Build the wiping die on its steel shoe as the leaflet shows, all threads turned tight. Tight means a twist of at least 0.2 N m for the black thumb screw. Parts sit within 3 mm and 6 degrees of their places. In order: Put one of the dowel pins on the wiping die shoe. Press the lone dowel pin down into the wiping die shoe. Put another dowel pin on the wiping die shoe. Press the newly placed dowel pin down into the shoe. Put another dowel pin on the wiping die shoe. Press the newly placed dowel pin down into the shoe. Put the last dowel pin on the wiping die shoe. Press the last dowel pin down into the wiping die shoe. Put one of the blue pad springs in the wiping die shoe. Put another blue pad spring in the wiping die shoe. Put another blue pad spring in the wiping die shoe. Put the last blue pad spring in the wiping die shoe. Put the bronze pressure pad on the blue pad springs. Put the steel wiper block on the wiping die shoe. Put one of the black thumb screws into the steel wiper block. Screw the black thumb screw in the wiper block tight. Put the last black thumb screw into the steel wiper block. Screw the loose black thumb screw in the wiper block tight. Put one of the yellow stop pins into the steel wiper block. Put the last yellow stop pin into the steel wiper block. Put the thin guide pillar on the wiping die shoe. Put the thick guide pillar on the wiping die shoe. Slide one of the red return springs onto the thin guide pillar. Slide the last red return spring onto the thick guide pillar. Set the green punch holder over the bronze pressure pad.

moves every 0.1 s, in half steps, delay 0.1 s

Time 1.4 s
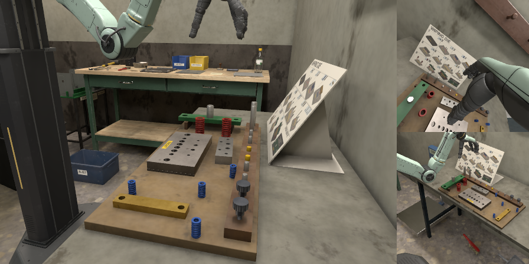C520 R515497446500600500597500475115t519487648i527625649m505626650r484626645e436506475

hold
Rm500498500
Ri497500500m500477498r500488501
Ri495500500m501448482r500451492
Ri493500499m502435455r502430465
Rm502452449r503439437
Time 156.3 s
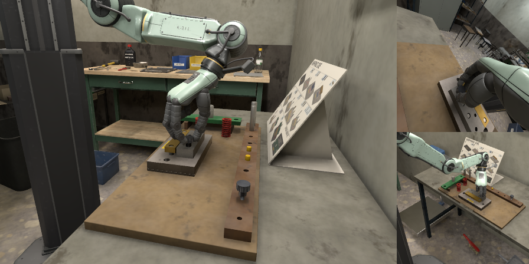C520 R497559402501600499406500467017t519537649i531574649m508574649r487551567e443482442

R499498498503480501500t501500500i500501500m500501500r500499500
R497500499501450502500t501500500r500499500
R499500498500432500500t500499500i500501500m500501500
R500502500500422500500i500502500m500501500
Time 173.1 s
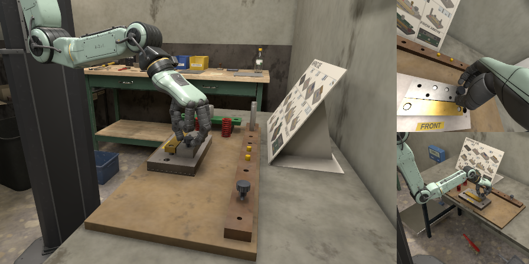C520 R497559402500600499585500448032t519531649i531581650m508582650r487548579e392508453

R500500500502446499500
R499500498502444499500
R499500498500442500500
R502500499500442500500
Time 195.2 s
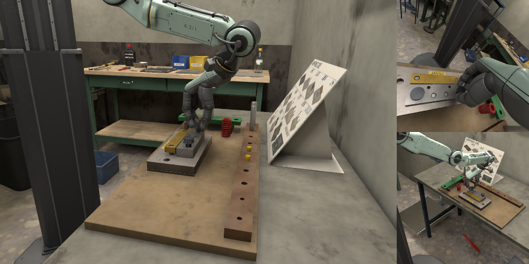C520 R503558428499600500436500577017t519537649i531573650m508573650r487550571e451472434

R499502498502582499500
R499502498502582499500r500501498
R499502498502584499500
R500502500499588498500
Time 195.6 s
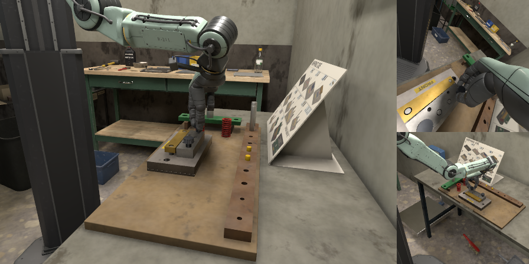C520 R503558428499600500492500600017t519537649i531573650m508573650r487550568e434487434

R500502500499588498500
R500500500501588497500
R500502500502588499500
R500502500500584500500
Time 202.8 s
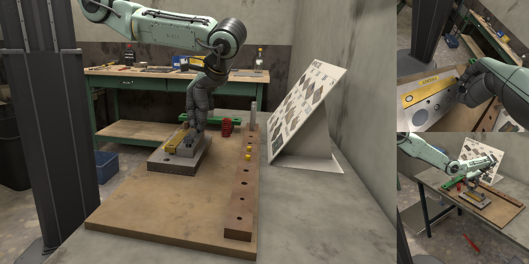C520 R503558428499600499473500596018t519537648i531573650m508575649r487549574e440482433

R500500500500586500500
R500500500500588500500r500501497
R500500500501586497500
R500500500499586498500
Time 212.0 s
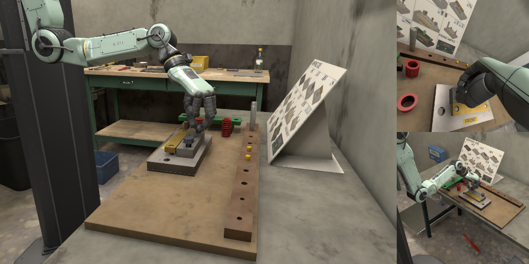C520 R503559428501600500572500430018t520537649i531573649m508573649r487552568e393508458

R501498497499570503500
R501498497500574500500
R501500497501578502500
R499500498501582502500
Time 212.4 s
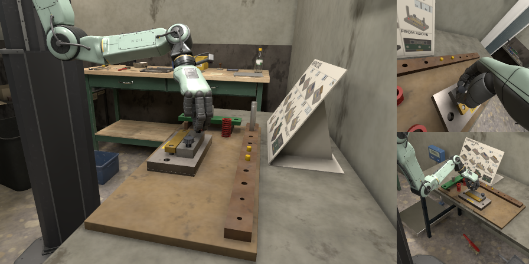C520 R503559428501600500526500403018t519536649i531573649m508573649r487552568e404505460

R499500498501584502500
R499498498502584504500
R499498498502582504500t502512497i499496499m500496498
R499498498499548503500t501505499i500498500m500498499
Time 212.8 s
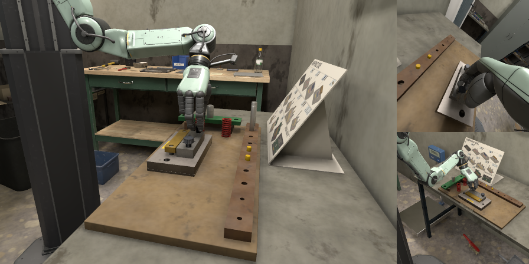C520 R503559428501600500464500407018t519536649i531573649m508573649r487552568e423498460

R499500498501500502500t501500500i500501500m500499500
R497500499503458501500t501499500m500501500
R497500499503430501500t501499500
R499502498501420502500t500499500i500501500m500501500
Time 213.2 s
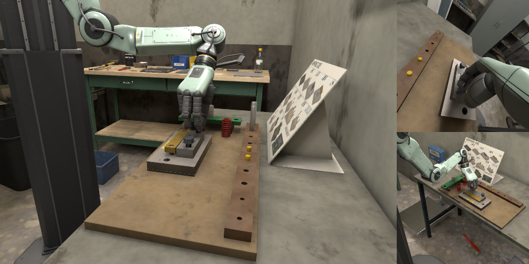C520 R503559428501600500458500409020t519535649i531574650m508574650r487552568e426496460

R498502501501418502500t500499500i500502500m500502500
R498502501500418500500t499496500i500505500m500506500r500499502
R497502499499420498500t500496499i500505500r500498506
R496502500500426500500t500498499i500505500r500499506
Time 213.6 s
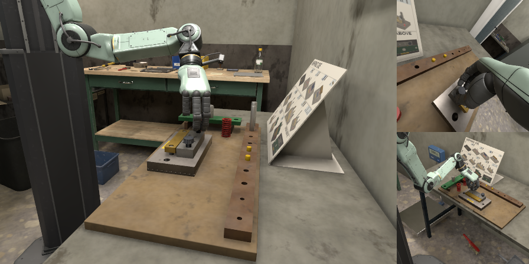C520 R504559428500600500518500402025t519533649i531576649m508577650r487551568e408504460

R496502502500432500500t501500500r500499507
R498502501502434499500m500501500r500499506
R500504500502438499500r500499505
R500502500502440499500r500499503
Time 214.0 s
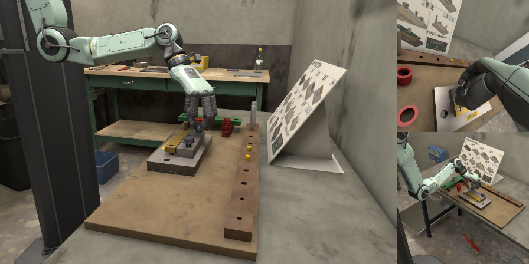C520 R503558428499600499566500425031t519531649i531581649m508581650r487549576e395507458

R498502501502442499500
R497502499502446499500
R497502499502446499500
R500500500502446499500
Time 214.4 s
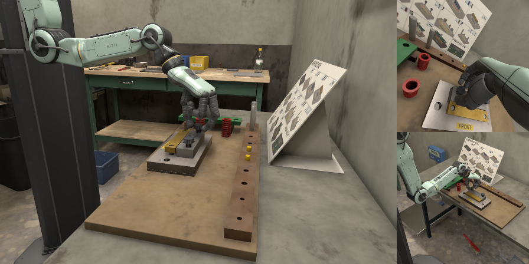C520 R503559428500600500594500466031t520531649i531581649m508581650r487548579e391508457

R500500500502446499500
R500500500500444500500
R500500500500442500500
R499500498502440499500
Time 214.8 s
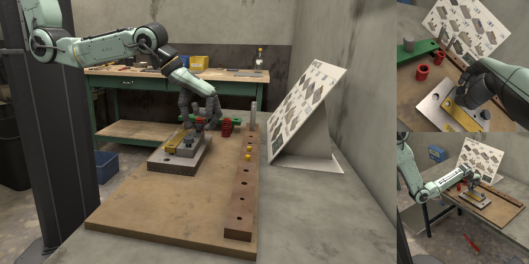C520 R503559428500600500600500502031t520531649i531581649m508581650r487548579e393508454

R499500498503436501500
R502500499501432502500
R500500500501428502500
R500500500501426502500
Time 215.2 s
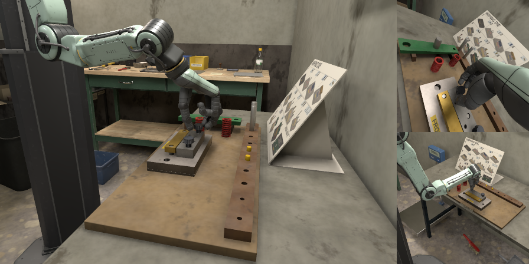C520 R503559428500600500587500549031t520531649i531581649m508581650r487548579e402505448

R500500500500420500500
R499500498500416500500
R499500498501416502500
R500498500499416503500
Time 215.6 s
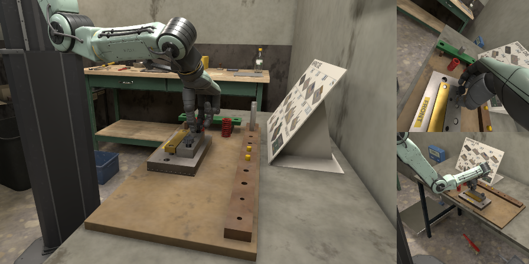C520 R503559428501600500544499590031t520531649i531581649m508581650r487548579e418498439

R501498502499416503500
R499498503499418503500
R498498501499420503500
R498500501499422503500t500502500m500498500
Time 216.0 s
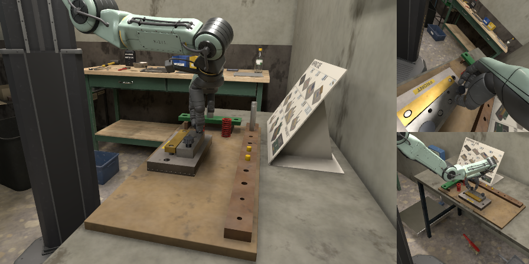C520 R503559428501600500482500598031t520531649i531581649m508581650r487548579e437485433

R500498500499422503500t500505500i500497500m500496500
R500498500498428501500t500505500m500496500
R498498501498456501500t500505500i500497500m500496500
Rt500504500i500497500m500496500
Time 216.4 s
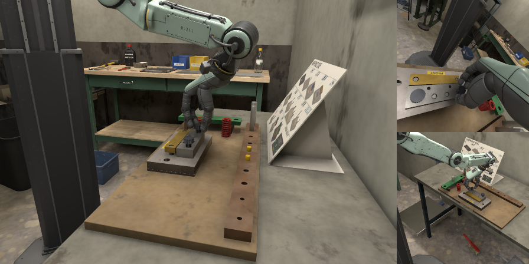C520 R503559428501600501431500572025t520535649i531579649m508578650r487548579e452470434

Rt499500500i500497501m500496501
R499498498498500501500i500497500m500496500
R500500500i500496500m501500500
Ri500495500m500501499
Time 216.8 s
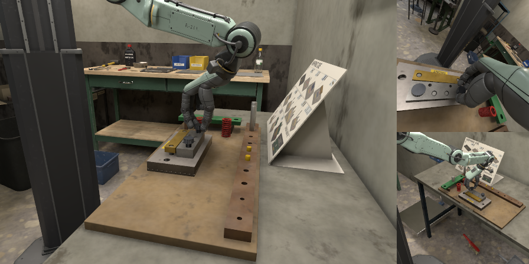C520 R503559428500600501426500568021t519535649i531576650m508575651r487548579e454469435

R500500500500508500500
R499500498500538500500t501505499i499500500m500497499
R499500498500566500500t501510498i499498499m500495499r500500498
R500500500500578500500t502511497i499497498m500494498r500500496
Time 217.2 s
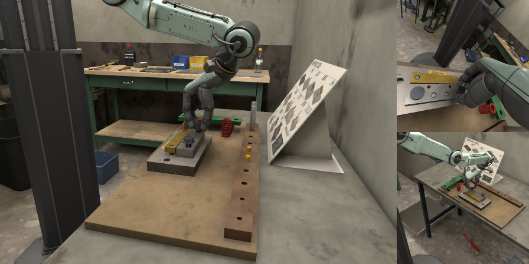C520 R503559428500600500435500576020t519535649i531573651m508575650r487548579e451472434

R500500500500580500500t502511497i499495498m500494498
R500500500502582499500t502512497i499494498m500493498r500500496
R500500500501584497500r500500497
R498500501499586498500r500500497
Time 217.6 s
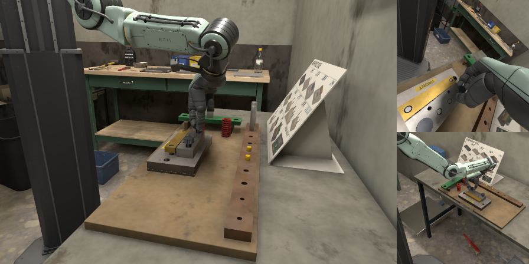C520 R503559428499600500490500600018t519537648i531574650m508574650r487548575e435486433

R500500500499586498500r500501497
R500500500502588499500r500501497
R500500500502586499500
R500500500499582498500m499494497r500501497
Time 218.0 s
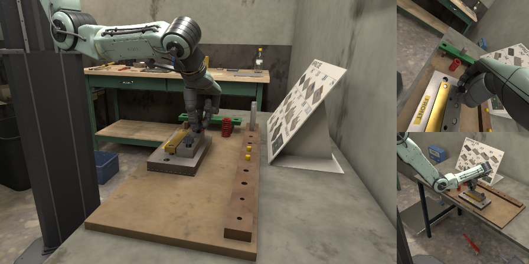C520 R503559428499600501561500579018t520537649i531574650m509574650r487549571e411501442

R500500500497578499500
R500500500500574500500
R500500500500568500500t500512497r500502499
R500500500499564498500
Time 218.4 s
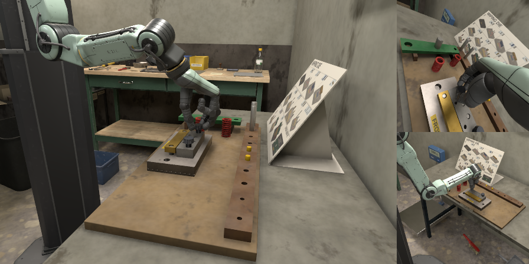C520 R503559428499600500592500538018t520537649i531574650m508573649r487550568e400506449

R500500500499560498500
R500500500499558498500
R502500499500556500500
R502500499500554500500
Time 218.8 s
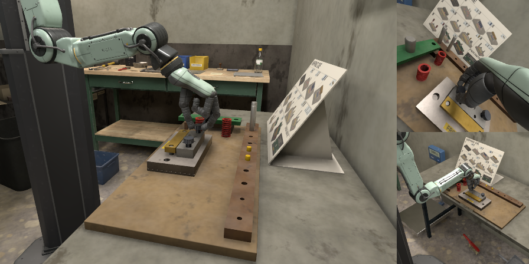C520 R503559428500600500600500492018t519537649i531574650m508573649r487552568e392508455

R499500498500554500500
R499500498498554501500
R502500499498556501500
R501500497500558500500
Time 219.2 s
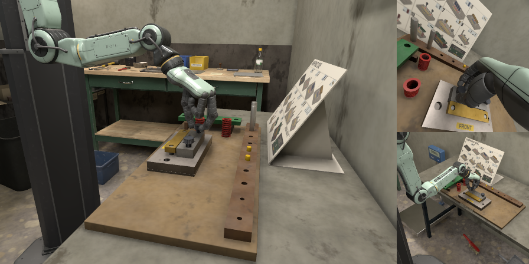C520 R503559428500600500588500453018t519537649i531573650m508573649r487552568e390508457

R499500498500558500500
R499500498498562501500
R501500497500568500500
R499500498500572500500
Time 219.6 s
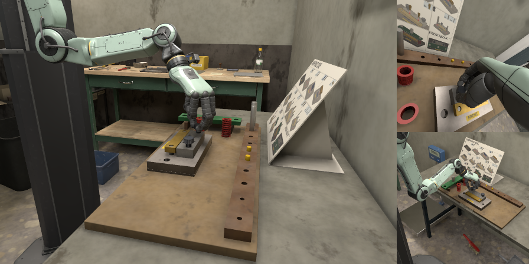C520 R503559428500600500558500419018t519537649i531573650m508573649r487552568e396507459

R499500498501576502500
R501500497501580502500
R499500498501584502500
R499500498501586502500
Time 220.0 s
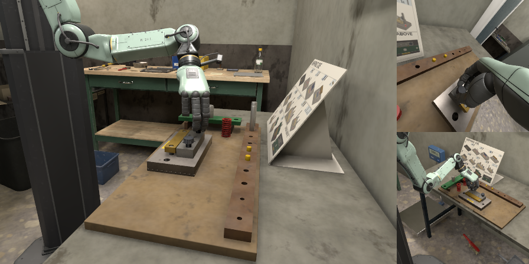C520 R503559428501600500496500400018t518536649i531573650m508573649r487552568e416501460

R499500498502584504500
R499498498502568504500t501508498i499497499m500497499
R499500498501524502500t500502500i500499500m500499500
R497500499501478502500t500499500i500501500m500501500
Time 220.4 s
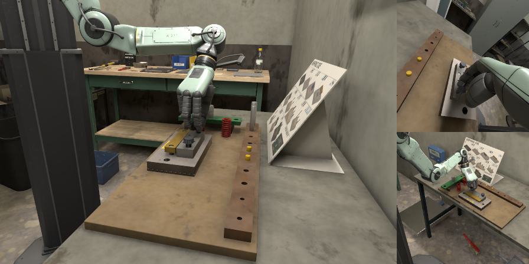C520 R503559428501600499445500416018t518536649i530573650m508574650r487552568e430494459

R497500499501442502500t501499500
R497502499501424502500i500501500
R498502501500418500500t500500499i500502500m500501500
R498502501502416499500t500497500i500504500m500504500
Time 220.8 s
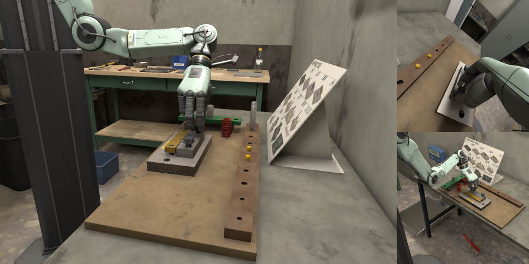C520 R503559428500600500479500402021t519534649i531574650m508574649r487552568e420500460

R497502499502418499500t500495500i500506500m500506500r500498504
R497502499499422498500t500496500i500505500r500499506
R498502501499426498500t501499500r500499506
R498502501502432499500r500499507
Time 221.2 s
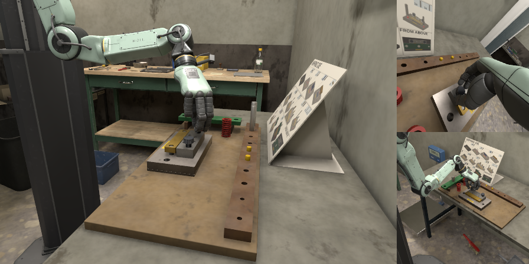C520 R503559428500600500540500408031t519530649i531579650m508580649r487550571e402506459

R500500500502436499500i500501500m500501500
R500500500501440497500r500498505
R500500500501444497500
R498500501502446499500
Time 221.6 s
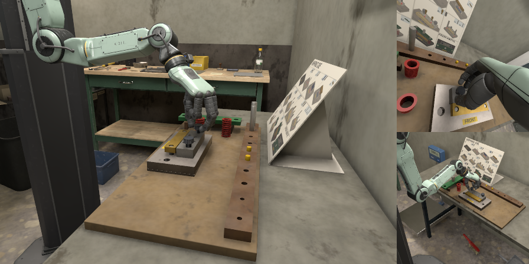C520 R503559428500600500578500438032t519531649i531581650m508581650r487549578e392508458

R500500500502446499500
R500502500500446500500
R500500500500446500500
R500500500502444499500
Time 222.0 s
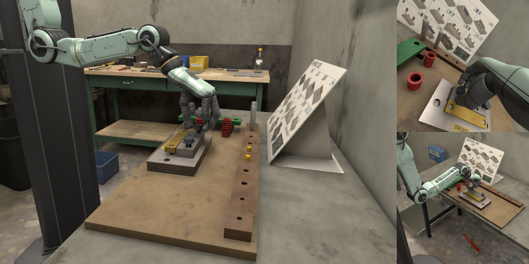C520 R503559428500600500597500475032t519531649i531581650m508581650r487548580e391508456

R499500498502444499500
R499500498500442500500
R500500500500440500500
R500500500501436502500
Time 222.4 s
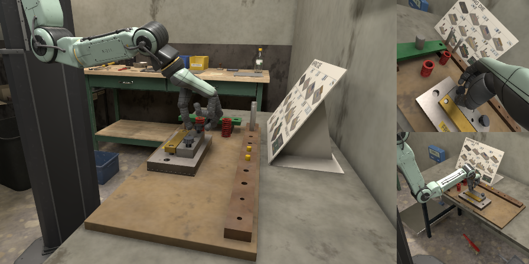C520 R503559428500600500598500518032t519531649i531581650m508581650r487548580e396507452

R499500498501430502500
R501500497501426502500
R502500499501424502500
R500500500501418502500
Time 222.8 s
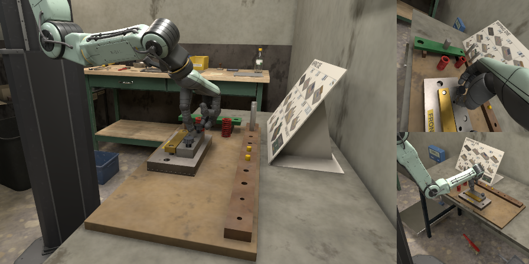C520 R503559428500600499571500571032t519531649i531581650m508581650r487548580e411501442

R500500500501416502500
R500498500501416502500
R500498500501416502500
R498500501499418503500
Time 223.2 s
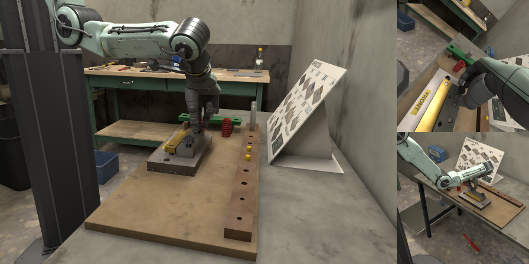C520 R503559428501600500522500598032t519531649i531581650m508581650r487548580e425493436

R498500501499420503500
R498498501499422503500
R500498500498422501500t500504500i500497500m500498500
R500498500498422501500t500506500i500495500m500496500
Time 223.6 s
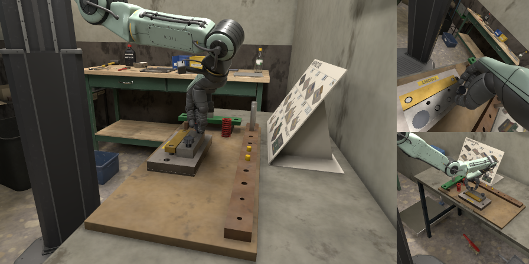C520 R503559428501600501462499592032t519531649i531581650m508581650r487548580e443479433

R498498501498438501500m500496500
R498498501498470501500t500505500i500495500m500496500
R498500501t500500499i500495500m500496500
Rt500500499i500495500m500496500
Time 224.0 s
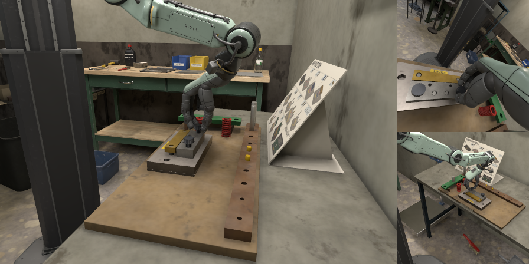C520 R503559428501600501427500568022t520536649i531576650m508577650r487548580e453469435

R500500500498500501500i500499500m500496500
Rt500502500i500499500m501500500
Rt501507499i499497499m500499499r500500499
R499500498500516500500t501511498i499494498m500496498r500500496
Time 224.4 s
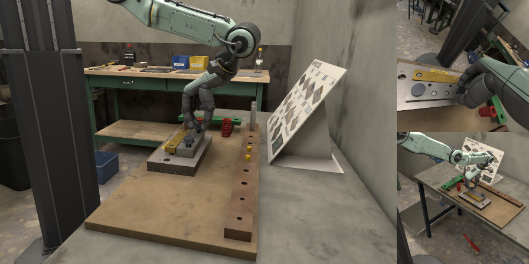C520 R503559428500600500426500568021t520535649i531574650m508575650r487548580e454469435

R499500498500546500500t501513497i499493498m499494498
R500500500500570500500r500500496
R500500500500578500500i499492498m500494498r500500497
R500500500502580499500r500500497
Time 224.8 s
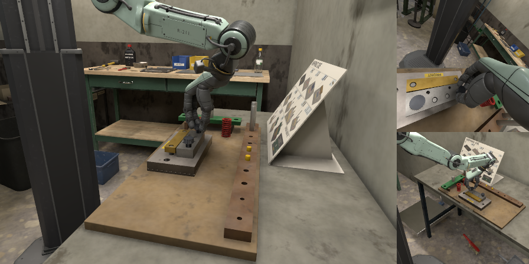C520 R503559428500600500451500587018t519537648i531573650m508574650r487548576e447476434

R500500500502580499500r500500497
R500500500499582498500t502512497r500501497
R500500500499586498500
R500500500502586499500r500501497
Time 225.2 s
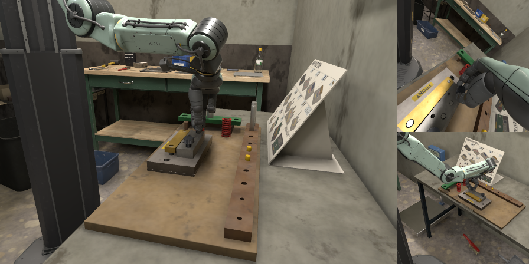C520 R503559428499600500511500599017t519537649i532573650m508574650r487549572e429491435

R499500498502586499500
R500500500499586498500
R500500500497582499500r500501498
R500500500499576498500
